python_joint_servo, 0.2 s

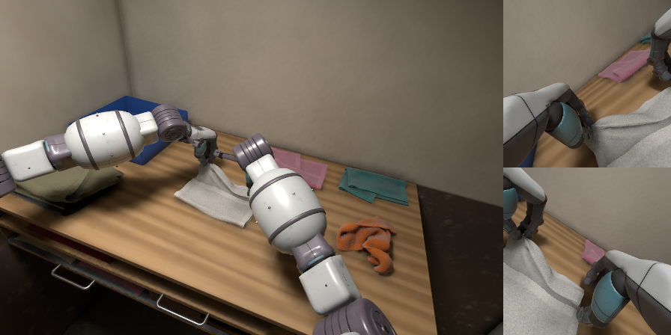R joints 70 23 -52 91 23 -82 51, 836 -42 66, 6 0 -100, 100 -5 6, 52, tips 20 22 153, 31 94 155, 5 94 155. L joints 76 37 -59 85 39 -58 35, 897 174 69, 15 -2 -99, -97 17 -15, 0, tips 20 -47 152, 30 -68 154, 7 -64 154. Torso joints 516. Base. Camera 118 -246 683, 77 25 -58, 36 -93 9
right.servo_j([1.220, 0.396, -0.912, 1.589, 0.393, -1.433, 0.883])
right.gripper.move(0.052)
right.move_thumb(0.020, 0.022, 0.153)
right.move_index(0.031, 0.094, 0.155)
right.move_middle(0.005, 0.094, 0.155)
left.servo_j([1.329, 0.646, -1.036, 1.482, 0.687, -1.009, 0.616])
left.gripper.move(0.000)
left.move_thumb(0.020, -0.047, 0.152)
left.move_index(0.030, -0.068, 0.154)
left.move_middle(0.007, -0.064, 0.154)
torso.move(0.516)
base.move(0.000, 0.000, 0.000)

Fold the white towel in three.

right.servo_j([1.237, 0.375, -0.907, 1.542, 0.438, -1.458, 0.858])
right.gripper.move(0.051)
right.move_thumb(0.021, 0.023, 0.153)
right.move_index(0.030, 0.093, 0.155)
right.move_middle(0.006, 0.094, 0.154)
left.servo_j([1.349, 0.635, -1.063, 1.442, 0.715, -0.995, 0.595])
left.move_thumb(0.026, -0.079, 0.138)
left.move_index(0.029, -0.049, 0.145)
left.move_middle(0.007, -0.053, 0.148)
